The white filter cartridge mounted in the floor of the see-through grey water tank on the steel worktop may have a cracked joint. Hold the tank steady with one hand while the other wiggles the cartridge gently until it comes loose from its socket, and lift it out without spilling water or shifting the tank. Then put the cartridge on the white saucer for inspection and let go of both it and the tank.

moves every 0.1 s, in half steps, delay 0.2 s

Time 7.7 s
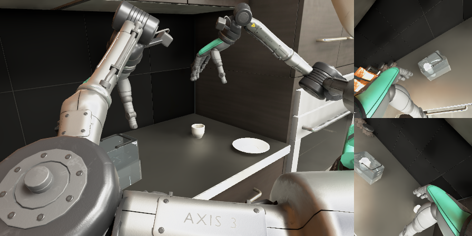C519 R527534460501600500420501560096t515488623i521606624m504606625r487607622l472604602e615537447 L465543383500600499580500440096t515512623i521394624m504394625r487393622l472396602e477532291

hold
R500504500 L500504500e499512501
R499518501e503514503 L500518500e496538513
R499534501e503526506 L499536501e495566520
R499546501499500499500e500540506 L497548503499500499500e495580523
R499554501e504544507 L497556503e495580520
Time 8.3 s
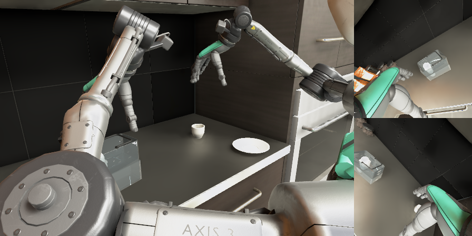C519 R527537460501600500420501560096t515488623i521606624m504606625r487607622l472604602e615538447 L465546383500600500580500440096t515512623i521394624m504394625r487393622l472396602e477535292

R499552501e504546507 L500552500e493574516
R500546500e499546507 L501546499e493568516
R501538499e497542509 L500538500e493560516
R501538499e497542509 L500538500e492560517
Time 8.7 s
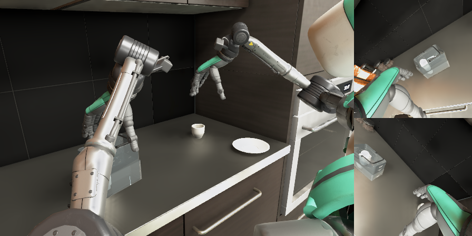C519 R527548460502600500420502560096t515488623i521606624m504606625r487607622l472604602e616548449 L465557384501600499580499440096t515512623i521394624m504394625r487393622l472396602e476552296

R500540500e494546509 L501540499e492564520
R500538500e494546509 L501540499e493566521
R501532499e494542509 L501534499e493562524
R503522497e490540510 L503522497e493554527
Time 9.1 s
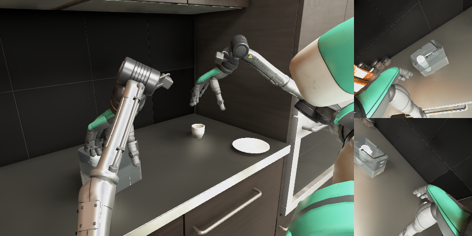C519 R527558460502600500420501560096t515488623i521606624m504606625r487607622l472604602e615558450 L465567384500600499580499440096t515512623i521394624m504394625r487393622l472396602e474566300

R504508496501500501500e492524506 Le497534523
R503498497e499506501 L503496500
L503494500501500501500
L503502497
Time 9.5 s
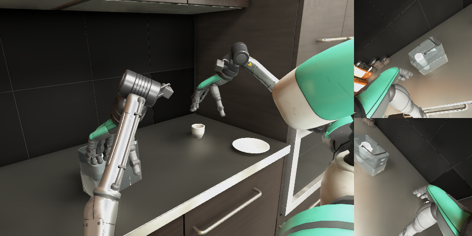C519 R527562460501600500420500560096t515488623i521606624m504606625r487607622l472604602e613566452 L465571383500600499580499440096t515512623i521394624m504394625r487393622l472396602e473578305

R500502500
hold
Ri499500500m500496500
Ri497500500m500476497r500484501l500495502
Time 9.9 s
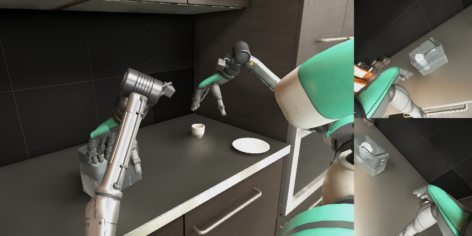C519 R528561460501600501420500560096t515488623i521606624m504606625r487607622l472604602e614565452 L465570383500600500580500440096t515512623i521394624m504394625r487393622l472396602e473578305

Ri496500500m501450480r500456492l502471507
Ri495500500m502446456r502438465l506442491
Rm502467457r503454448l507442463
Rm501489475l505469455
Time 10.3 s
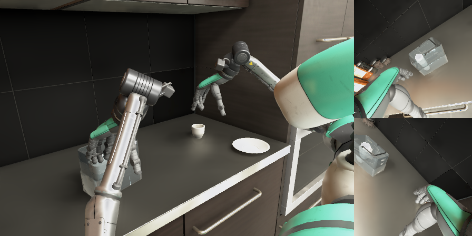C519 R527562460501600500420500560089t515488623i518605624m504578620r487586622l472594606e614565452 L465570383500600500580500440096t515512623i521394624m504394625r487393622l472396602e473578305

Rm500497493l501494468
Rm500499495
Rr500500496l500500495
Rl500500498 Li500499500
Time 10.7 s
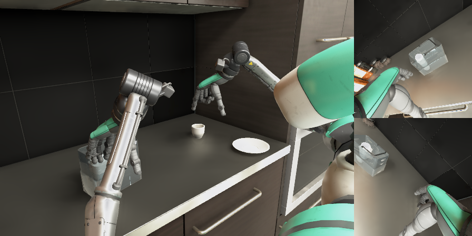C519 R527562460501600500420500560072t515488623i515605624m506544578r490540570l479539562e614565452 L465570383500600500580500440096t515512623i521394624m504394625r487393622l472396602e473578305

Lt500505498i500494497m500497498r500499500
Lt499512494i500487493m500490494r500494497l500497498
Lt499518489i500481488m500486491r500490494l500493495
Lt501519485i500481486m500480486r500481487l498485488
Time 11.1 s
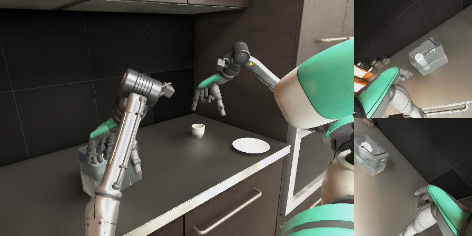C519 R527562460501600500420500560072t515488623i515605624m506544574r490540567l479539560e614565452 L465571383500600500580500440096t515515622i521393624m504392624r487392621l472396602e473578305

Lt499512490i500487488m500486489r500486489l498484486
Lt500506494m500491493
Lm500497497r500494494
Li500499499l499496495
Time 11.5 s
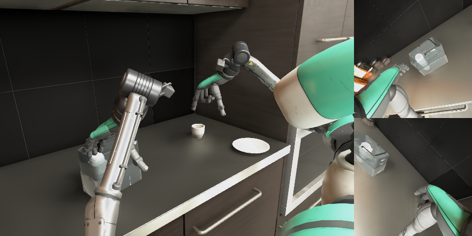C519 R527562460501600500420500560072t515488623i515605624m506544574r490540567l479539560e614565452 L465571383500600500580500440096t515535608i521372609m504372610r487375609l470380589e473578305

Rt500501500i500496501 Lt500499500i500502501m500501501r500500501l501501501
R493500496500502500500t500506502i500488502 L496500501501500499500t500496504i500506504m500505504r500504504l501504504
R480500492499506501500t500511501i500483501 L490502504506500494500i500505504m500505504e499502490
R460500483497510503500t500515501i500486501 L479504507514502489500t500496504i500504503m500505504r500505504e496502476
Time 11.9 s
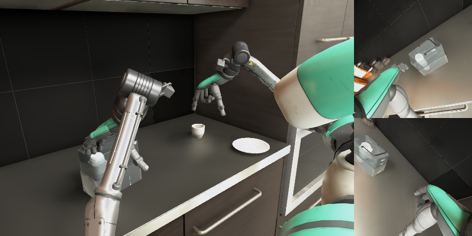C519 R527562460501600500420500560070t515489623i515603624m506544574r490540567l479539560e614565452 L465571383500600500580500440096t515536607i521372608m504371609r487371606l470378587e473578305

R442500474499514504500i500489500 L468506507521502484500t500497503i500503503m500504503e495502465
R425500465499518507500t500510500i500490500 L456504510525502480500t500496503e495504459
R413498463497520509500t500511500i500496500 L449502512528502477500i500501500m500501500e498512467
R409498461497522506500t500510500i500496500 L445504513529502476500t500501499i500499500m500499500e501522479
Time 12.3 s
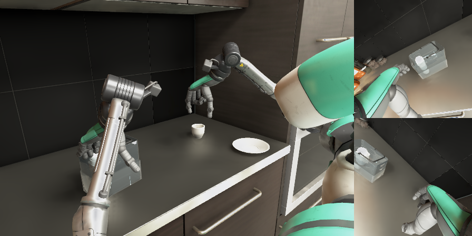C519 R519562456499600499425500566047t515503625i515586626m506544574r490540567l479539560e606565452 L461571385508599509579499439096t515531612i521377612m504376614r487376611l472384593e472578301

R409498461497522506500t500505500i500493500m500500499r500501499 L442504513529502476500t500499500i500501501m500499500
R409496461497522509500t500498500i500499500m500499500 L439504513531502477500t500492504i500505503m500502501e507532499
R409496458499522510500t500501500i500500499 L441504512531502477500t500499500i500501500m501500500e509532506
R409496458497520509500i500502500m500500501 L442504513529500476500t500497502i500502501m500501501
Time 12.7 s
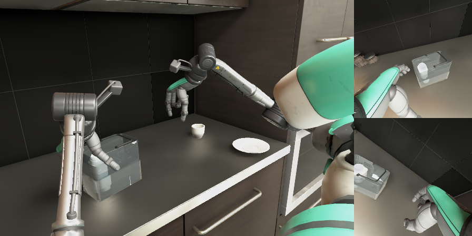C519 R497561447493600497438498578031t515514625i515577626m506544574r490540566l479539560e587562448 L449572389528591531578498437096t515529613i521378614m504377614r487377611l472384593e472582296

R409496461497520509500 L442504513529500476500t500504498i500497499m500499500
R409498461497522509500 L445508513531502477500
R408502460497524509500t500501500e433464440 L449508515530502479500
R409502458497524509500e441452434 L455510517528500477500
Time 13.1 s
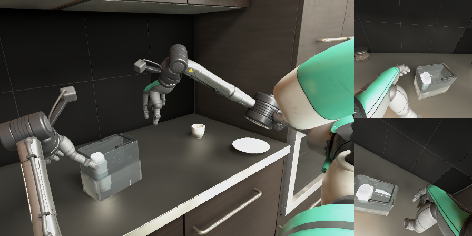C519 R479560439488599496450497586032t515514625i515579625m506543575r490541566l479539560e569558439 L438572393542577547576498436096t515526615i521380615m504378615r487377611l472384593e474587298

R411500460499524510500e436456420 L461512517529500476500
R415504464499524510500 L470516519528500477500
R422506468497522509500 L478516520525500480500
R430510471496522510500e451476390 L483518520522500483500
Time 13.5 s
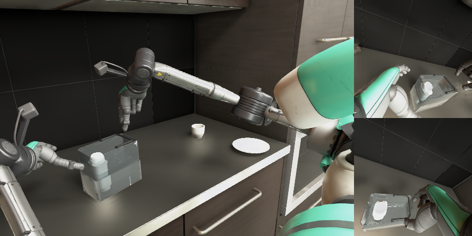C519 R459561430482598497466496594031t515515625i515579626m506543575r490541566l479539560e554549424 L428574397555557561575498434096t515528614i521378614m504377615r487377611l472384593e475589303

R443510475500520514500e465480401 L495526528518500487500
R455508481502516518500 L505532535513500490500
R467506485502508516500 L512526531
R479508490502502513500 L514522523
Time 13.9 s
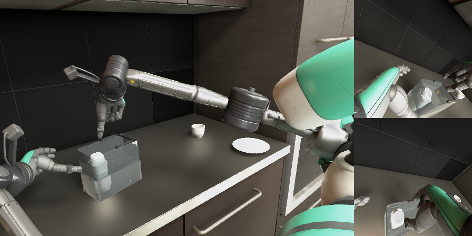C519 R443563423473596500484496599031t515515625i515579626m506543575r490541566l479539560e543544401 L425578403562536569574500433096t515528614i521378614m504377615r487377611l472384593e477592308

R487504496 L509510514500500500500
hold
L501498499
hold
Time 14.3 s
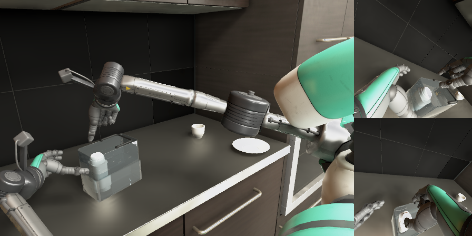C519 R438565422466594501486494599031t515515625i515579626m506543575r490541566l479539560e541545395 L427582408563534570574500433096t515528614i521378614m504377615r487377611l472384593e479594310

hold
hold
L501500501t501500500i500502501l500500501
L507500507t501495503i500506504m500505504r500505504l500506505
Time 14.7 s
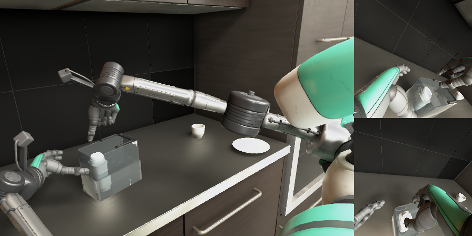C519 R438565421466594501486494599031t515515625i515579626m506543575r490541566l479539560e541545395 L427582407563534570574500433096t515528614i521378614m504377615r487377611l472384593e479594310

R501500501 L517500517500502500500l500505504
R501502501 L529504528t500496503i500505504m500505504r500505504l500504504
R503504500 L534510536i500505503m500505503r500506504l500505504
R501506499500500497500 L530512532t500498501i500506503m500506503r500506504l500505504
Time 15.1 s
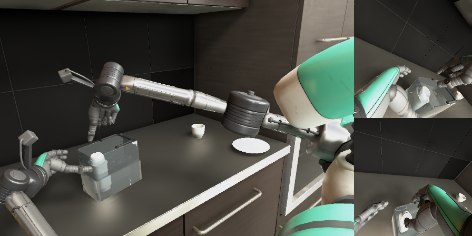C519 R438565422466594501486494599031t515515625i515579626m506543575r490541566l479539560e541545395 L429582410563534569574500432096t515524616i521383617m504381618r488381615l472388597e480595311

R501508499 L520508522t500497501i500506503m500505503r500506503
R501508496500500497500 L510502510t500496502m500505503r500506503l500506504
R501510501 Lt500496502i500503502m500504503r500506503
R503512500499502499500 L503500500t500497502i500503502m500505503r500505502l500504502
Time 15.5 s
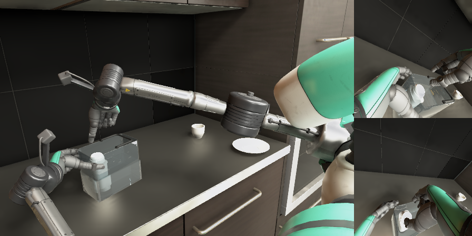C519 R438566421467595501486494599031t515515625i515579626m506543575r490541566l479539560e541546395 L435584416564534569574500432096t515521618i521390621m504388622r488389619l472394601e482597313

R503514500499502496500 Lt500495503i500504502m500505502r500505501l501504502
R503514500 L500500500t500496503i500504502m500506501r500505500l501500500
R501512499500500497500 Lt500495502i500504501m500505500r500505500
R503512500 Lt500499500i500499500m500505500r500505500
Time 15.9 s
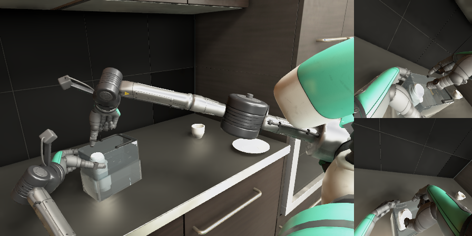C519 R439569422470595500487495599031t515515625i515579626m506543575r490541566l479539560e540547394 L435585416564534569574500432096t515516621i521394624m504394625r488396622l472400604e482598313

R503510500499500499500 Lm500505500r500505500l500503502
R501508501 Lm500505500r500505500
R501508501500500497500 Lm500505500r500501500
R500506500 Lm500501500r500499500l500502501
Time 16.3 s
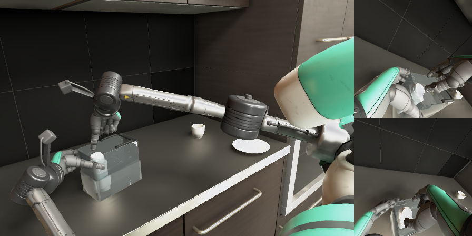C519 R439572421471596500487496599031t515515625i515579626m506543575r490541566l479539560e540548396 L435585416564534569574500432096t514521619i521391623m504401625r488402622l472400605e482598313

R500504500 Lt500484506i500506502m500501500r500501500
R501504501 Lt500477507i500509503m500503500r500502500
Lt501473508i500511504m500506501r500503501
Lt501476507m500507500r500504501
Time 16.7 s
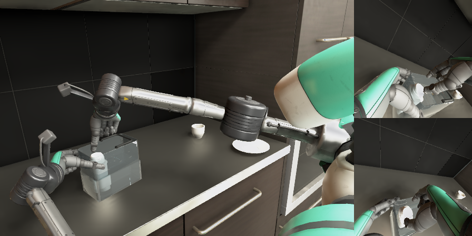C519 R439573421472596500487496599031t515515625i515579626m506543575r490541566l479539560e540548395 L435585416564534569574500432096t514520619i521392623m504401625r488401621l472402606e482598313

Lt502477507i500513504m500508500
Li500512504r500503500
Lr500503500
hold
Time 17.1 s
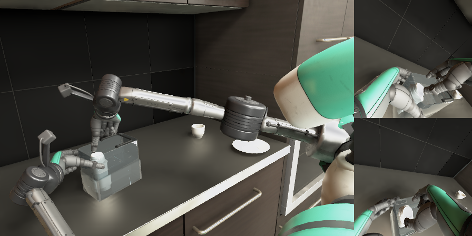C519 R439573422472596500487496599031t515515625i515579626m506543575r490541566l479539560e540549396 L435585416564534569574500432096t514515622i521392623m505402625r488401622l472403606e482598313

Lt500482504r500504501
R501498499
R503498497
hold
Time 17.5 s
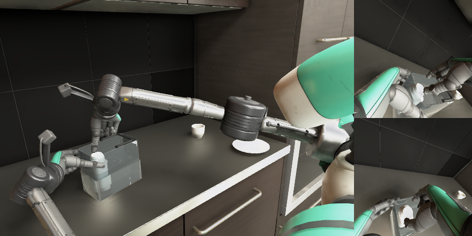C519 R439573422472596500487496599031t515515625i515579626m506543575r490541566l479539560e540549396 L435585416563534569574500432096t515513623i521393624m505402625r488402622l472403606e482598313

R503498500
hold
hold
R500508503499500499500 Lt499485503i500511503m500507500
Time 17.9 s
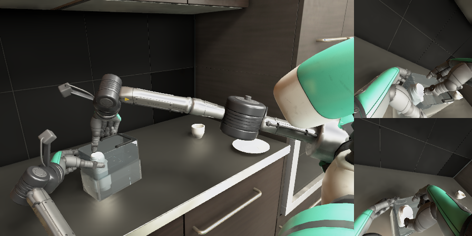C519 R440573421472596500487496599031t515515625i515579626m506543575r490541566l479539560e540549396 L435585416563534569574500433096t515512623i521393624m505402625r488402622l472403606e482598313

R500518506
R501526504500500497500 Li500512503
R501528504500500497500
R501530501 L501498499500502500500i500508503m500508501
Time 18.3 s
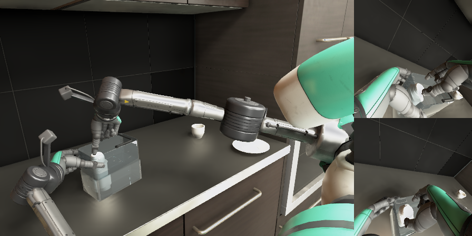C519 R440576422473596500487496599031t515515625i515579626m506543575r490541566l479539560e540549396 L435585416563534569574500433096t515511623i521396624m505402625r488402622l472403606e482598313

R501530501
R501522501
R501516499
R501514499
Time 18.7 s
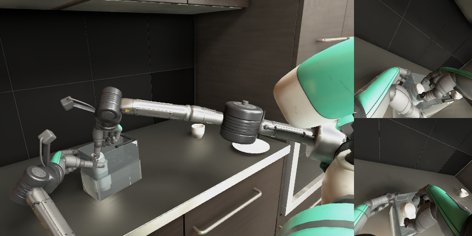C519 R440582423474597500487497599031t515515625i515579626m506543575r490541566l479539560e540553399 L435585416564534569574500432096t515511623i521394624m505402626r488402622l472403606e482598313

R503512500
hold
hold
R500500500
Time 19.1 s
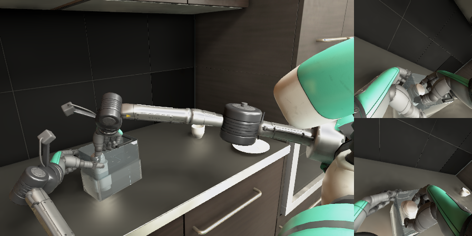C519 R440586422474597500487496599031t515515625i515578626m506543575r490541566l479539560e541554401 L435585416564534569573500432096t514511623i521395625m505403626r488403622l472403606e482598313

hold
hold
Rt500503500i500497500
R501498501t500505500i500495500
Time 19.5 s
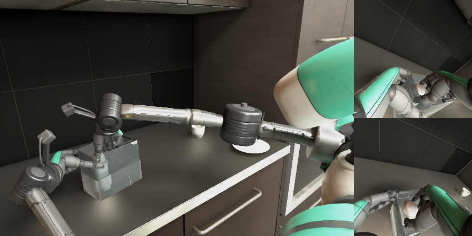C519 R439586422474597500487496599031t515515625i515578626m506543575r490541566l479539560e540555401 L435585416564534569573500432096t514511623i521395625m505403626r488403622l472403606e482597314

Rt500505500i500494500
Rt500501500i500494500
Ri500499500
Rt500513497i501488497m500500498r500500499l500500499
